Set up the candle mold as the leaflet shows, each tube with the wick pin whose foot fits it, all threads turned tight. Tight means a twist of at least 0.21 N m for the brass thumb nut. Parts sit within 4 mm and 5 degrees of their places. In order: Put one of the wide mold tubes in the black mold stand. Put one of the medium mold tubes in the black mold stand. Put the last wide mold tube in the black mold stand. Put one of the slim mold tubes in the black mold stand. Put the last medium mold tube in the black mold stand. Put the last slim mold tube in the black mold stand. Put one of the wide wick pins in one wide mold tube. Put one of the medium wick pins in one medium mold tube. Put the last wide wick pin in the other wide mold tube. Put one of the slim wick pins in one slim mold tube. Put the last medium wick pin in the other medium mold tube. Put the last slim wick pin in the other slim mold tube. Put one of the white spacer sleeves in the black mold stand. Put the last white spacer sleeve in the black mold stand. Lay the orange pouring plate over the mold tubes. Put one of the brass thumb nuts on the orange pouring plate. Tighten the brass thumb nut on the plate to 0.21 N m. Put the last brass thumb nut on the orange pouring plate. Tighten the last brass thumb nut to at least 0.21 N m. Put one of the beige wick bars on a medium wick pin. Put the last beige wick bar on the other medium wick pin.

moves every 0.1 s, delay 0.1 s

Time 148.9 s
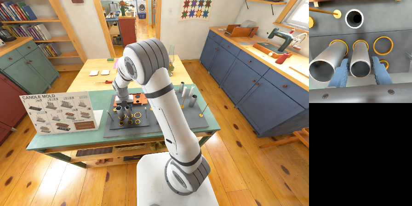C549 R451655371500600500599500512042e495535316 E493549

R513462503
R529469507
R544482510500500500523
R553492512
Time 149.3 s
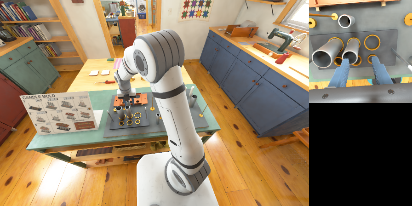C549 R459644373500600501599500512042e502531312 E493549

R554496513
R554497513
R555497513
R555497513
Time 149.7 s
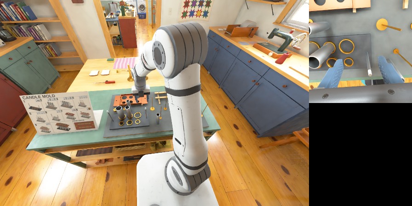C549 R484642379499600500599501512065e515526311 E493549

R555497513500499499500
R555497513
R555497513
R555498513
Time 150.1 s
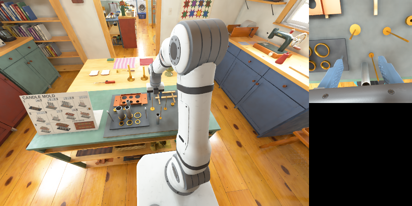C549 R504641383499600500599501513065e521525311 E493549

R555498513
R555498513
R555497513
R554497513
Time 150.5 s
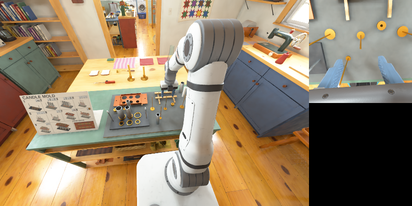C549 R527640388499600500599501513065e530526313 E493549

R554497513
R555497513500499499500
R555497513
R555497513
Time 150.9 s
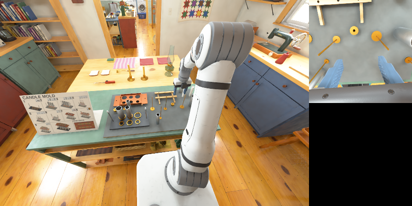C549 R553638394500600500599500514065e540528318 E493549

R554498513
R554502513
R551508512
R540519509
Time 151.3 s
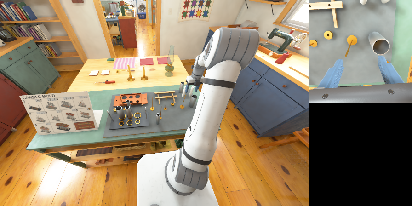C549 R572639399500600500599500514065e547531322 E493549

R527529506
R513528503
R505521502
R501510500
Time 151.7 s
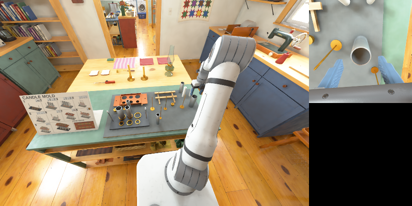C549 R582649401500600500599500514065e554538329 E493549

hold
R500500500
hold
R500502500
R500509500
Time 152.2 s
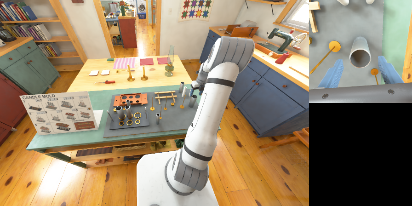C549 R582651401500600500599500514065e555539330 E493549

R499517500
R499521500
R500521500500499500500
R500516499
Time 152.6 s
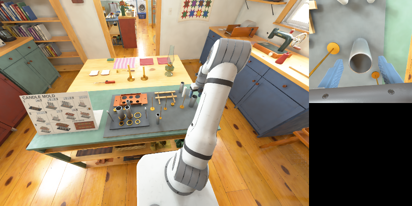C549 R582656401500600500599500514065e556541332 E493549

R500511500
hold
hold
hold
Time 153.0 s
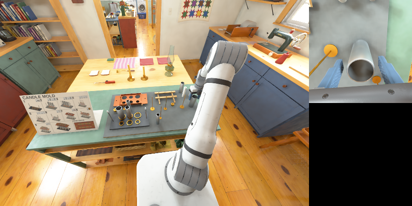C549 R582662401500600500599500515065e557543335 E493549

R500500500500500500469
hold
hold
hold
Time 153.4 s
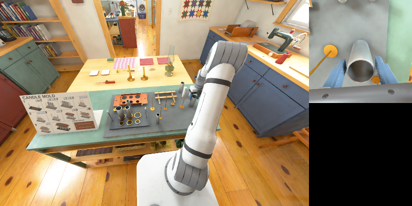C549 R582662401500600500599500515045e557543335 E493549

hold
hold
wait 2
R500490500
R500479500
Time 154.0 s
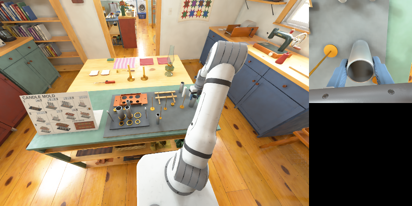C549 R582662401500600500599500515045e557543335 E493549

R500465499
R500456499
R500448500
R498445499
